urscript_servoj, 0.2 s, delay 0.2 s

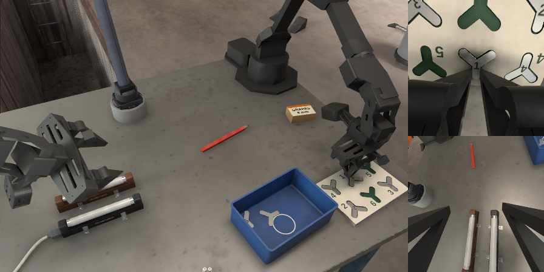R joints 32 4 109 50 66 106, 313 -142 168, -24 68 -70, 96 4 -29, 66. L joints 15 28 89 -1 64 -165, 504 349 24, -1 1 -100, -1 -100 -1, 9. Camera 740 -198 598, -62 38 -69, 52 85 0
servoj([0.5632, 0.0657, 1.8938, 0.8750, 1.1473, 1.8473]) # right
rq_move(0) # right
servoj([0.2701, 0.4964, 1.5450, -0.0116, 1.1119, -2.8808]) # left
rq_move(221) # left

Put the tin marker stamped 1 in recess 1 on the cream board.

servoj([0.2702, 0.4982, 1.5450, -0.0116, 1.1154, -2.8842]) # left
rq_move(163) # left
